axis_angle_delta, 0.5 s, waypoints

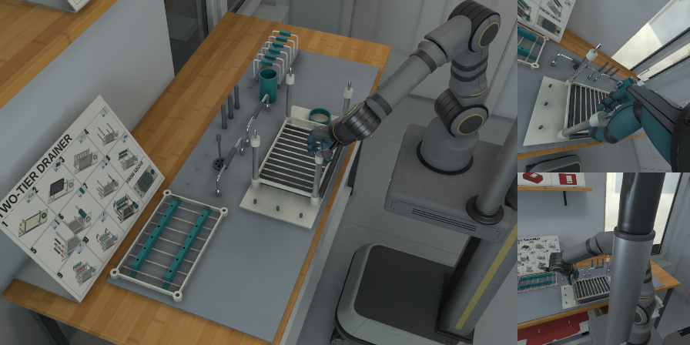R 352 226 200, -1 1 -100, 79 -61 -1, 31, tips 12 18 104, 20 60 105, 6 61 105. Base. Camera 158 1127 1141, 25 -63 -74, -93 -36 0

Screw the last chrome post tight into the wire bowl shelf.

position: -0.2 -0.1 0.2; rotation: 0.00 -0.01 1.00 64.8; gripper: 3.2; index: 0.0 0.0 0.0; middle: 0.0 0.1 0.0
base: 0.0 -0.1 0.0
